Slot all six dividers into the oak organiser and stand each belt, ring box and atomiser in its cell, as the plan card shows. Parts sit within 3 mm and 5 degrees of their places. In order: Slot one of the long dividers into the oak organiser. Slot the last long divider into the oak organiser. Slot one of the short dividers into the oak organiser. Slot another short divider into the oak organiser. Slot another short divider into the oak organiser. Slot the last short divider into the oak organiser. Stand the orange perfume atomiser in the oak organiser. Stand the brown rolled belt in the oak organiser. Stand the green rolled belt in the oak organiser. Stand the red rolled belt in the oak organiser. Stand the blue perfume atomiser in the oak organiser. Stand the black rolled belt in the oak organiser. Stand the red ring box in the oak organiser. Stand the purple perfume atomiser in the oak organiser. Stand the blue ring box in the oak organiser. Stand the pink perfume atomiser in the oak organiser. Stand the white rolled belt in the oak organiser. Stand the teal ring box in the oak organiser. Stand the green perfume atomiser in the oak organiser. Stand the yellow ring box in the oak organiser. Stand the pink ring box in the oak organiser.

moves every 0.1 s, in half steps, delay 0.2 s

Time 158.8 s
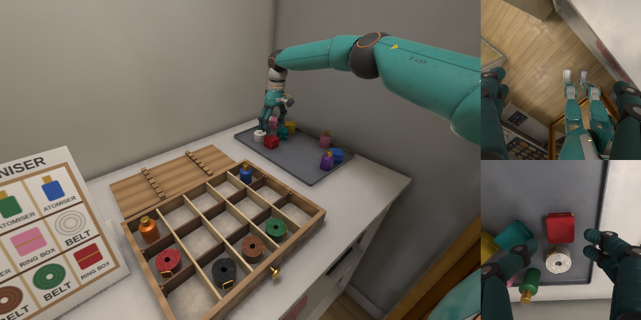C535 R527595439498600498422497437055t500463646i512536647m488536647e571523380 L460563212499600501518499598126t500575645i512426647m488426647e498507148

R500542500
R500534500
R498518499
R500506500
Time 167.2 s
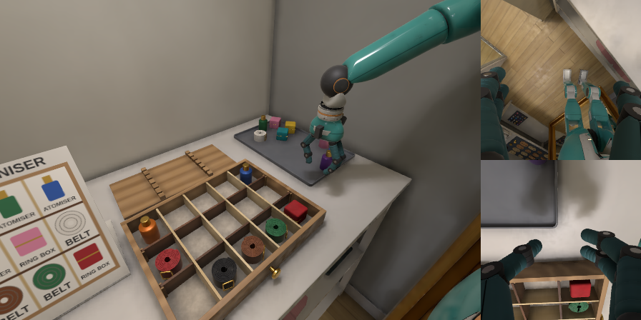C535 R555594381501600498565498424047t500468646i512532647m488532646e617497369 L460563212499600501518499598126t500575645i512426647m488426647e498507148

R557500581
R545500565
R533500545
R515500522
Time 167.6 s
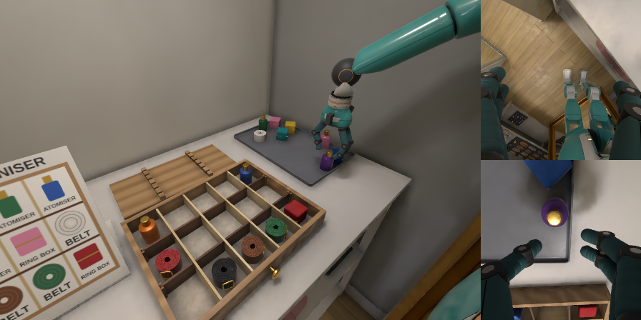C535 R568594399501600498565498424047t500468646i512532647m488532646e622496366 L460563212499600501518499598126t500575645i512426647m488426647e498507148

hold
R500500500
hold
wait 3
R498498499
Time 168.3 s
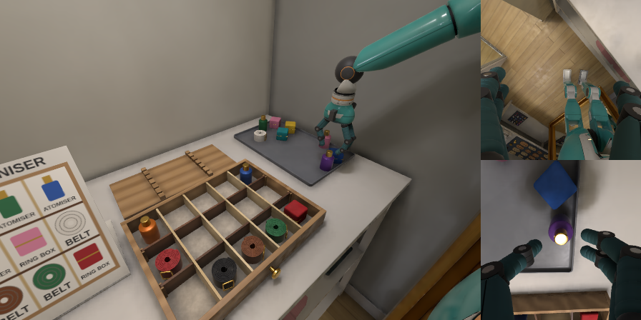C535 R571594403501600499565498424047t500468646i512532647m488532646e622496366 L460563212499600501518499598126t500575645i512426647m488426647e498507148

hold
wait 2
R500514500
R502528501500502500500
R502538501
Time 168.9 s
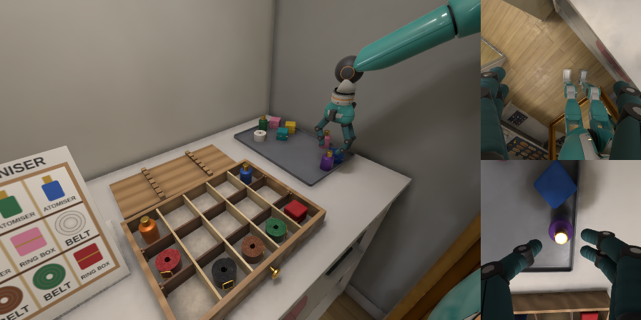C535 R570594403501600499565498424047t500468646i512532647m488532646e622496366 L460563212499600501518499598126t500575645i512426647m488426647e498507148

R500540500
R500536500
R502528501
R502516501
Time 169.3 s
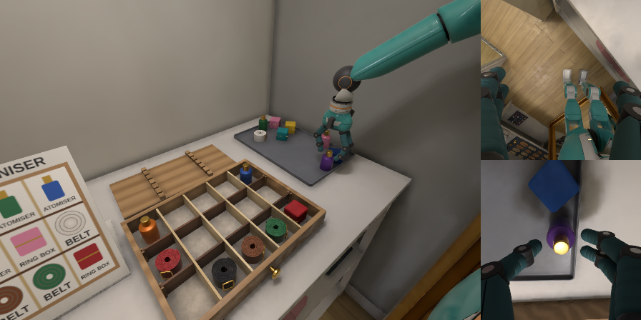C535 R571600403501600498565498424047t500468646i512532647m488532646e619497368 L460563212499600501518499598126t500575645i512426647m488426647e498507148

R500506500
hold
Rt500504500i500496500m500496500
Rt500505500i500495500m500495500
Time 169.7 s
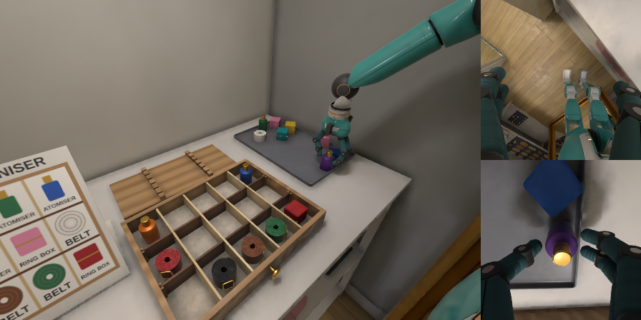C535 R571605403501600499565498424047t500468646i512532647m488532646e617498370 L460563212499600501518499598126t500575645i512426647m488426647e498507148

Rt500505500i500495500m500495500
Rt500505500i500495500m500495500
Rt500505500i500495500m500495500
Rt500505500i500495500m500495500
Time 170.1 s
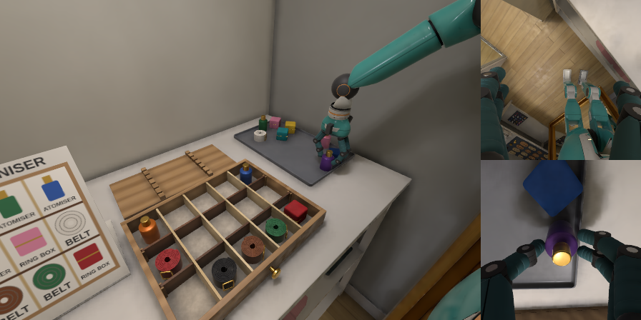C535 R571605403501600499565498424039t500472646i512528647m488528646e617498370 L460563212499600501518499598126t500575645i512426647m488426647e498507148

Rt500502499i500499500m500499500
Rt500506498i500496499m500496499
Rt500511496i500493498m500493498
Rt500512496i500492497m500492497
Ri500491498m500491498
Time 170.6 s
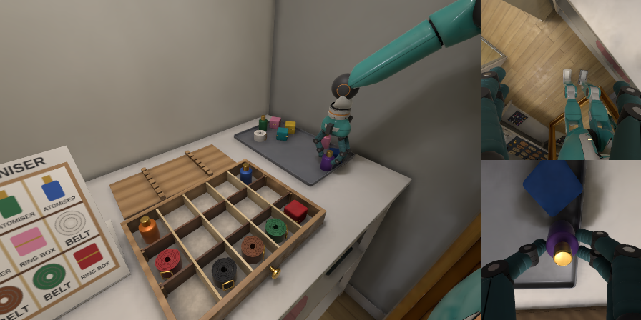C535 R571605403501600499565498424033t500475646i512525647m488525647e617498370 L460563212499600501518499598126t500575645i512426647m488426647e498507148

hold
hold
R499478497
R494454494
R477436488
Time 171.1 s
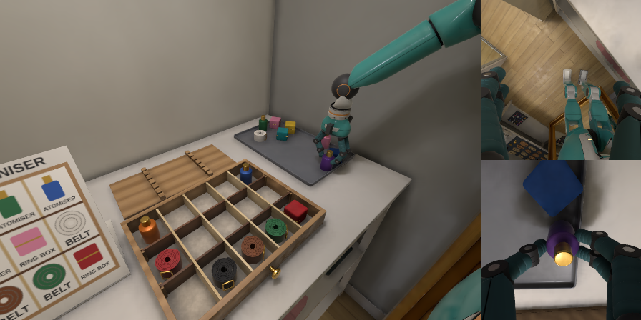C535 R571605403501600499565498424032t500476645i512525647m488525647e617498370 L460563212499600501518499598126t500575645i512426647m488426647e498507148

R456434481498500499500
R432450475495500497500
R413474471494500494500
R401490469492500493500
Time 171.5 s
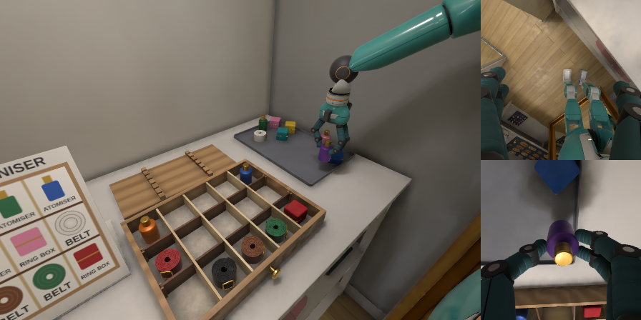C535 R564591400502600498565498424032t500476645i512525647m488525647e620496367 L460562212499600501518499598126t500575645i512426647m488426647e498507148

R399496468492500493500
R400498466494500494500
R401500465494500494500
R402500458495500497500
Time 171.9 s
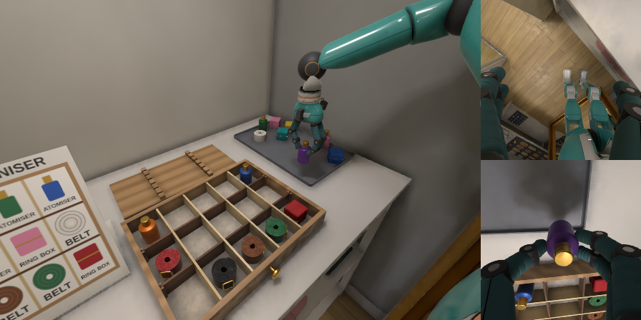C535 R543589392506600493564490424032t500476645i512524647m488525647e608501374 L460563212499600501518499598126t500575645i512426647m488426647e498507148

R403500452496500498500
R410500444
R418500437e429520505
R424500430503500504500
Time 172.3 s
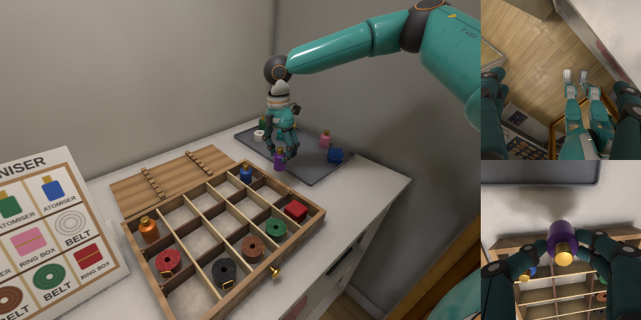C535 R523589383509599489564486424032t500476645i512524647m488525647e592509379 L460563212499600501518499598126t500575645i512426647m488426647e498507148

R428498423504500505500
R437504418504500505500 L501504498500500500500
R437498414506500506500 L500500500
R438498412508500507500
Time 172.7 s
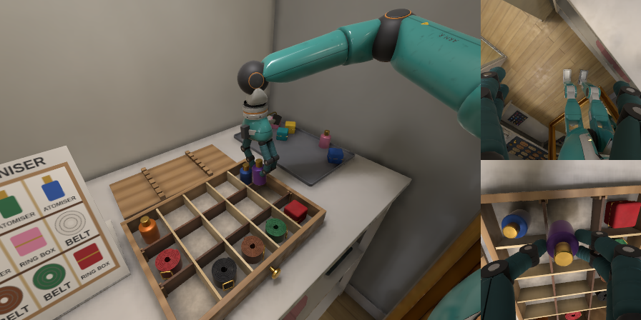C535 R507589367507599492564489424032t500476645i512524647m488525647e577513380 L460563212499600501517499598126t500575645i512426647m488426647e499507148

R441500416508500507500
R442500421505498507500e432508479
R447500430
R459504453501500503500
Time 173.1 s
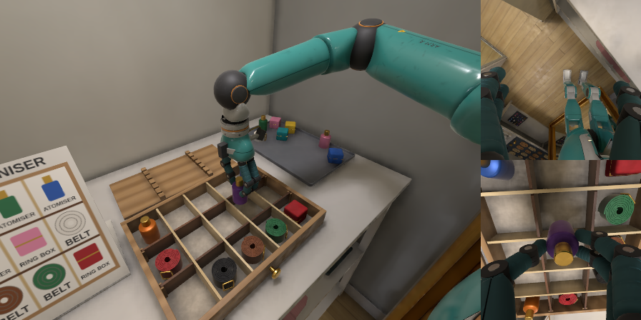C535 R494589348503600497565496424032t500476645i512524647m488525647e564517377 L460563212499600501518499598126t500575645i512426647m488426647e499507148

R474510472
R488508489502500501500
hold
hold
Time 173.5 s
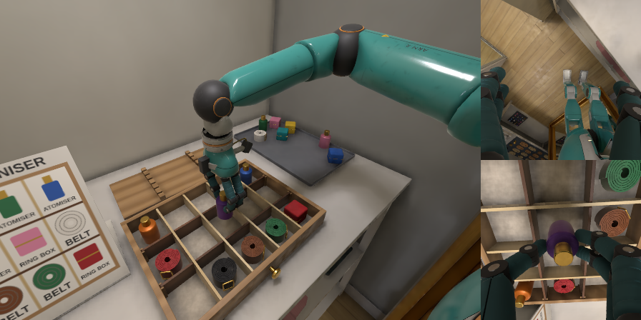C535 R486590339501600498565498424032t500476645i512524647m488525647e553519373 L460563212499600501518499598126t500575645i512426647m488426647e499507148

hold
hold
hold
R502502501
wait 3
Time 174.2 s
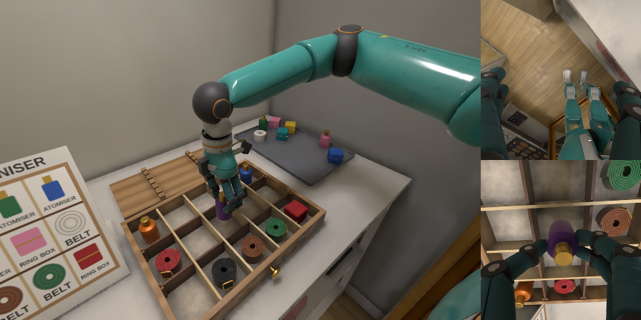C535 R486591339501600499565498424032t500476645i512524647m488525647e552519373 L460563212499600501518499598126t500575645i512426647m488426647e499507148

R498518499
R498538499
R500552500
R500550500500500500500
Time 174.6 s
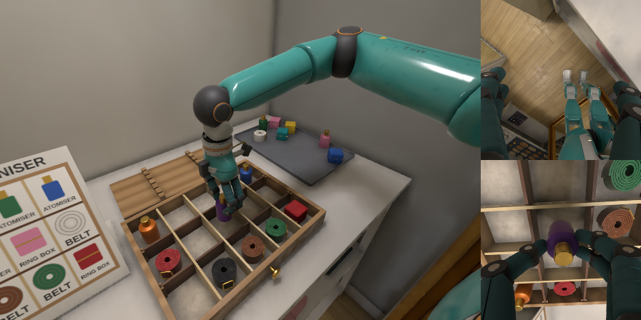C535 R486594339501600499565498424032t500476645i512524647m488525647e552519373 L460563212499600501518499598126t500575645i512426647m488426647e499507148

R500538500
R500524500t500508498i500493498m500493498
R500512500t500503499i500498499m500498499
Rt500499500i500501500m500501500
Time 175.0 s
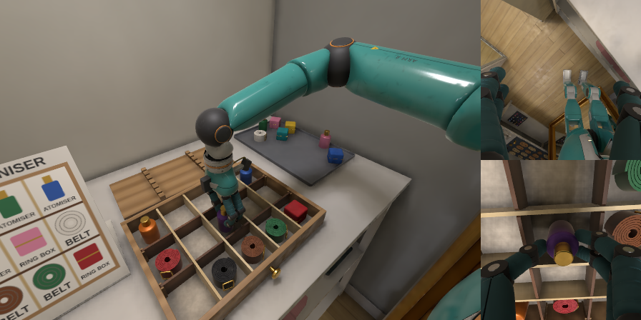C535 R486603339501600499565498424032t500476645i512524647m488525647e550524373 L460563212499600501518499598126t500575645i512426647m488426647e499507148

Rt500498500i500502500m500502500
Rt500497500i500503500m500503500
Rt500497500i500504500m500504500
Ri500503500m500503500
Rm500501500
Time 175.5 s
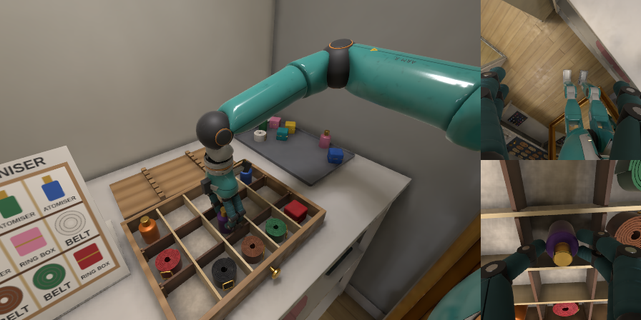C535 R486604339501600499565498424038t500472645i512527647m488527647e550525373 L460563212499600501518499598126t500575645i512426647m488426647e499507148

Rt500499500
hold
Rt500499500
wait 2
R502476501
R509454505500502500500t500496500i500504500m500504500
R526448519499508502500t500493500i500506500m500506500
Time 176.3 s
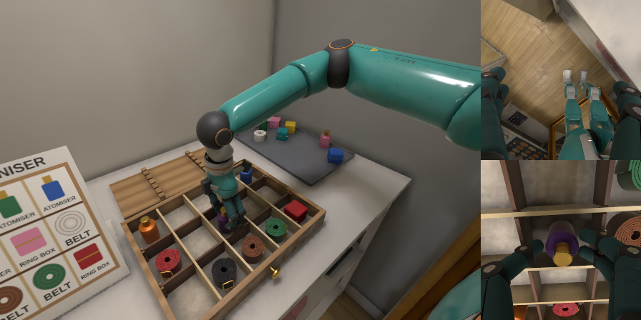C535 R486604339501600499565498424042t500470645i512529647m488529647e550525373 L460563212499600501518499598126t500575645i512426647m488426647e499507148

R547460535500512500500t500494500m500506500
R567478552500518500500
R582494563498522499500i500502500
R589500566498524499500
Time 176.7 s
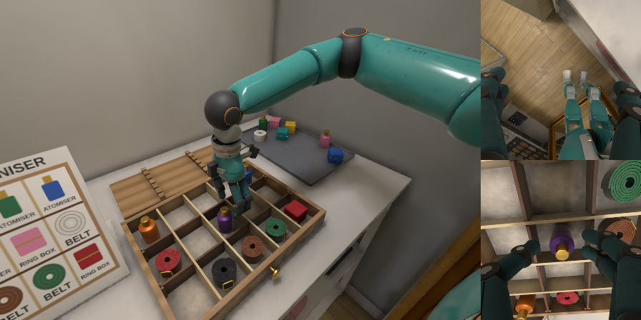C535 R491594343500600499561499421052t500464645i512534647m488534647e558520376 L460563212499600501518499598126t500575645i512426647m488426647e499507148

R589500566501524498500
R588500568501524498500
R588500568500524500500
R590500569500524500500
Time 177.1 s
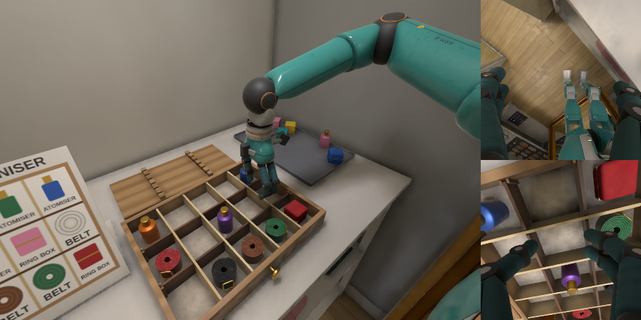C535 R510594358500600499546499411055t500463645i512535647m488535647e578514380 L460563212499600501518499598126t500575645i512426647m488426647e499507148

R591500567498524499500
R589502566498524499500
R588500568501524498500e572472475
R588500568501524498500
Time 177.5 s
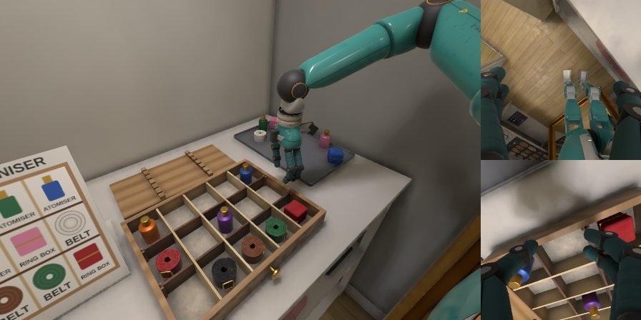C535 R529594372500600498530498405055t500463645i512536647m488535647e598506378 L460563212499600501518499598126t500575645i512426647m488426647e499507148

R590500569500524500500
R591500567500524500500
R591500567500524500500
R588500568501524498500
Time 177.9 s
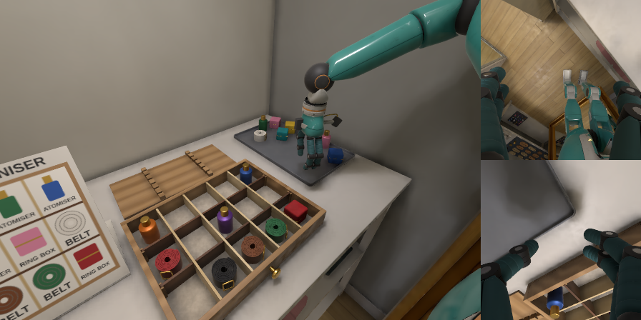C535 R548594387500600498512498401055t500463645i512536647m488535647e612500372 L460563212499600501518499598126t500575645i512426647m488426647e499507147

R587500567501524498500
R589500566500524500500
R584500563500522500500
R566500551500518500500
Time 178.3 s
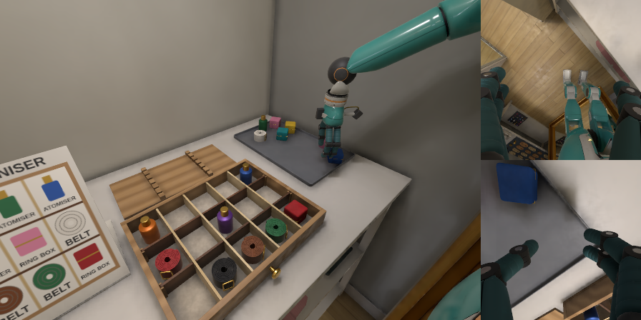C535 R567594402500600498494498400055t500463645i512536647m488535647e620496367 L460563212499600501518499598126t500575645i512426647m488426647e499507147

R545500535501514498500
R523500517
hold
hold
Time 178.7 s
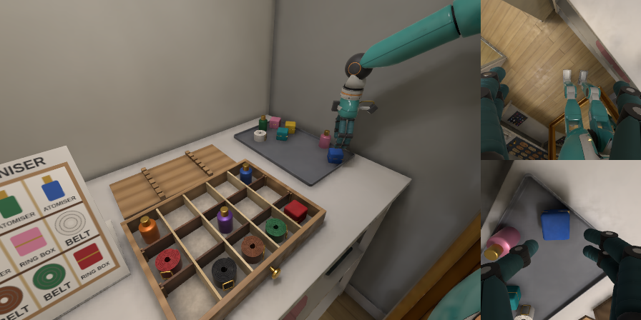C535 R580594413499600497482497402055t500463645i512536647m488535647e623496366 L460563212499600501518499598126t500575645i512426647m488426647e499507147

hold
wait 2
R497498501
hold
R500498500
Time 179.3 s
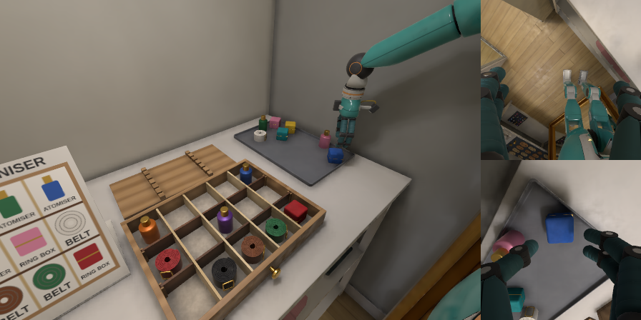C535 R582594414500600498480498402055t500463645i512536647m488535647e623496365 L460563212499600501518499598126t500575645i512426647m488426647e499507147

hold
R500500500
R500502500
R500516500
R500532500
R499542502
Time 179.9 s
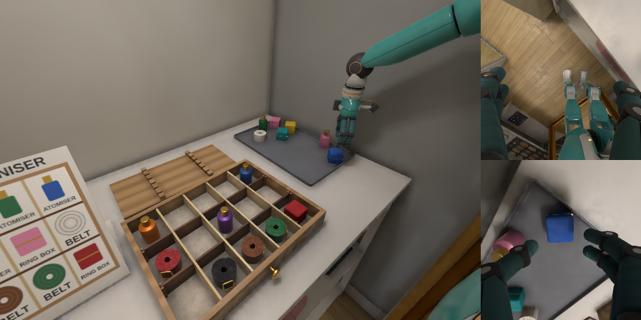C535 R582594414500600498480498402055t500463645i512536647m488535647e623496365 L460563212499600501518499598126t500575645i512426647m488426647e499507147

R499546502
R500542500
R500534500
R500518500
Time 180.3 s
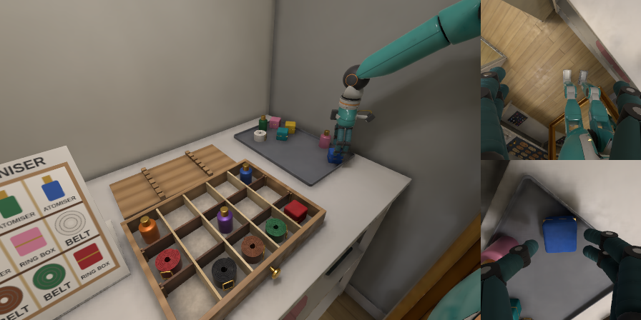C535 R582603414500600498480498402055t500463645i512536647m488535647e620498368 L460563212499600501518499598126t500575645i512426647m488426647e499507147

hold
R500500500
Rt500504500i500496500m500496500
Rt500505500i500495500m500495500
Rt500505500i500495500m500495500
Rt500505500i500495500m500495500
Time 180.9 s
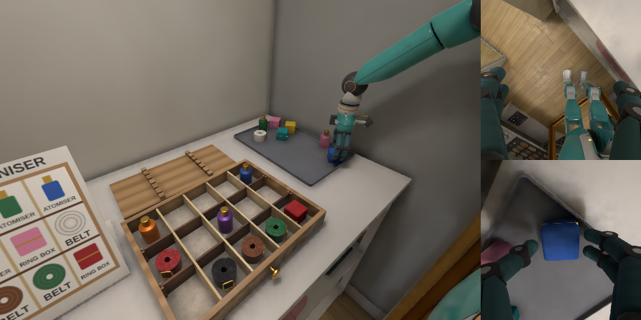C535 R582607414500600498480498402054t500464645i512535647m488535647e618500370 L460563212499600501518499598126t500575645i512426647m488426647e499507147

Rt500505500i500495500m500495500
Rt500501500i500495500m500495500
Rt500503499i500498499m500498499
Rt500507498i500495499m500495499
Rt500512497i500493498m500493498
Rt500512497
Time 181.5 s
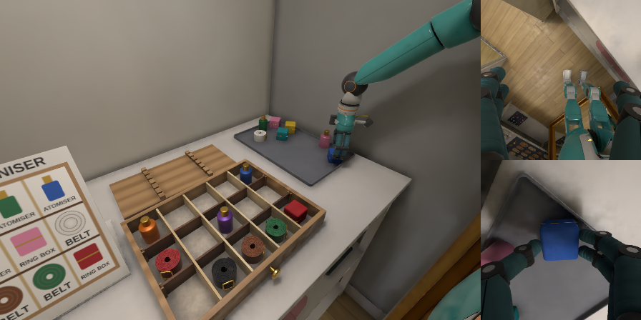C535 R582607414500600498480498402043t500469646i512529647m488529647e618500370 L460563212499600501518499598126t500575645i512426647m488426647e499507147

Ri500491498m500491498
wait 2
R499476497
R493452492500498500500e527488483
R480436478500496500500
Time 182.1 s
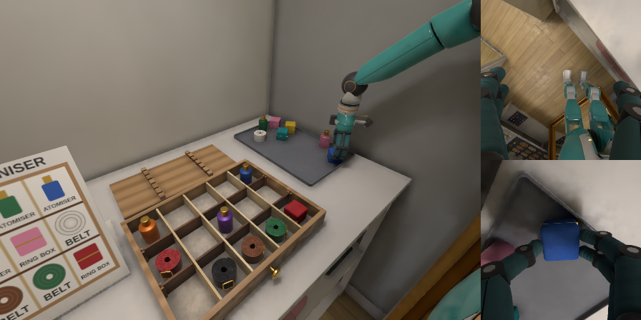C535 R582606414500600498480498402041t500470645i512529647m488529646e618500370 L460563212499600501518499598126t500575645i512426647m488426647e499507147

R464434462497492501500
R448452445496486500500
R433474430496484500500
R426490422493484501500
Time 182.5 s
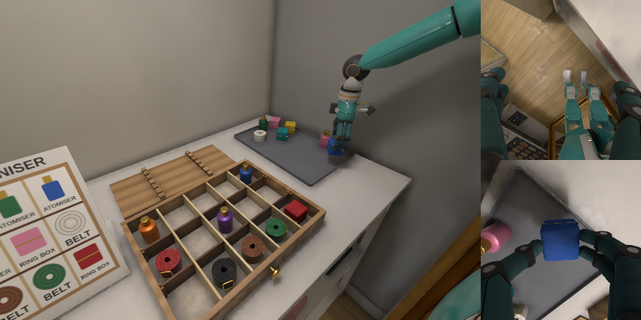C535 R576593408500600497484497401041t500470645i512529647m488529646e624496366 L460563212499600501518499598126t500575645i512426647m488426647e499507148

R426498422493482501500
R425500421493482501500
R425500421493482501500
R425500421493482501500
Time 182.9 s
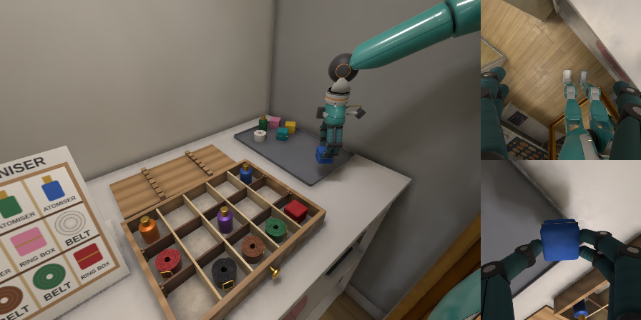C535 R561591391501600494498494400041t500470645i512529647m488529646e621496367 L460563212499600501518499598126t500575645i512426647m488426647e499507148

R425500421493482501500
R424500422493482501500
R425500421494482499500
R425500421496484500500
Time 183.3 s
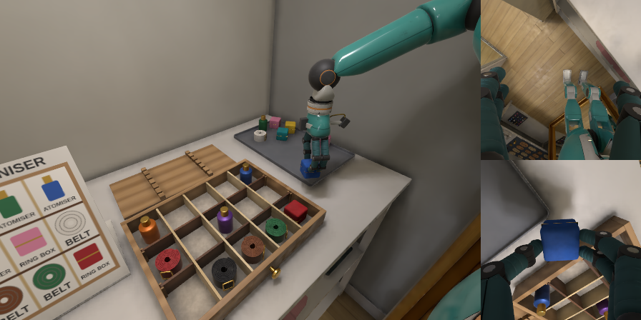C535 R547591376501599490509489401041t500470645i512529647m488529646e613499372 L460563212499600501518499598126t500575645i512426647m488426647e499507148

R425500421497482501500
R425500421499482502500
R425500421500482500500
R425500421500482500500e402532509
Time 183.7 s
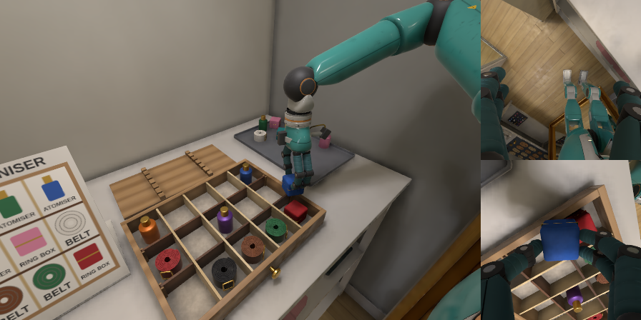C535 R529591357503599487524486404041t500470645i512529647m488529646e598505378 L460563212499600501518499598126t500575645i512426647m488426647e499507148

R425500421502482501500
R425498421504484502500
R426500419504484505500
R426500419504482505500
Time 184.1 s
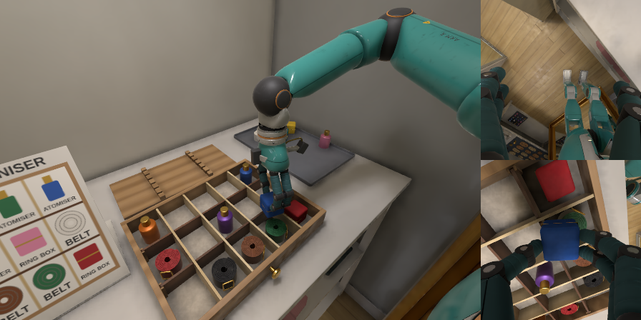C535 R513591339505599489536488408041t500470645i512529647m488529646e578513380 L460563212499600501518499598126t500575645i512426647m488426647e499507148

R426500419505482503500
R424500418505482503500e393516454
R426500419506482506500
R427498420506482506500
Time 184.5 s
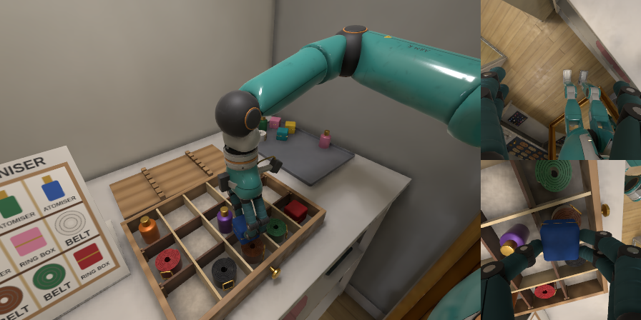C535 R497591321504600493548492413041t500470645i512529647m488529646e555519374 L460563212499600501518499598126t500575645i512426647m488426647e499507148

R427498420504484505500
R428500423504484505500
R437502432504484502500
R454506450502488501500e452504449
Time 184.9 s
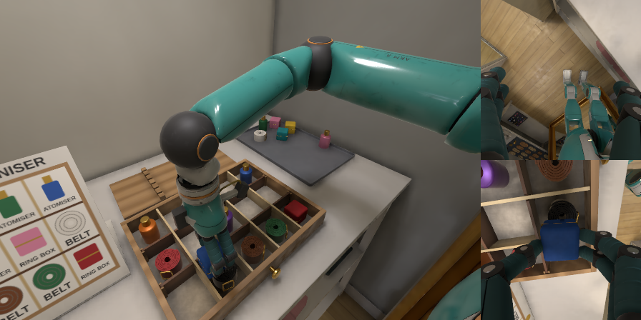C535 R483590306502600497558496418041t500470645i512529647m488529646e534522361 L460562212499600501518499598126t500575645i512426647m488426647e499507148

R472510471501494503500
R488506489
hold
R500500500
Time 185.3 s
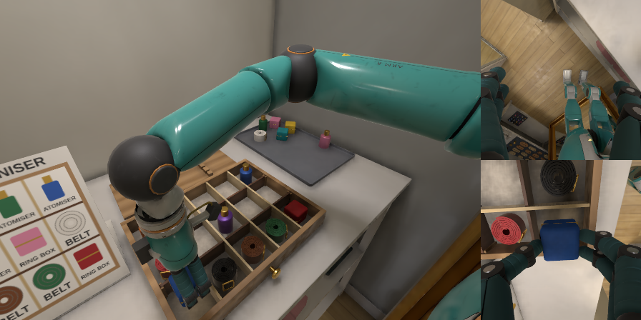C535 R473592294501600499564498424041t500470645i512529647m488529646e523524350 L460563212499600501518499598126t500575645i512426647m488426647e498507147

hold
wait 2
R502502501
hold
hold
